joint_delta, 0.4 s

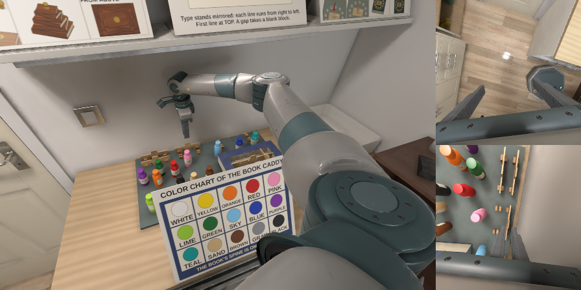R joints 80 49 -88 70 -98 79 -43, 721 -458 123, 8 -4 -100, 90 -43 9, 13. L joints -3 108 5 112 107 -85 23, 436 546 332, 0 0 -100, 0 -100 0, 128. Torso joints 823. Base. Head -45 42. Camera 115 -58 695, 52 -53 -67, -71 -71 0

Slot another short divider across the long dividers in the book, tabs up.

R457479497454495456475500 L499500500500500500500500 B500500500
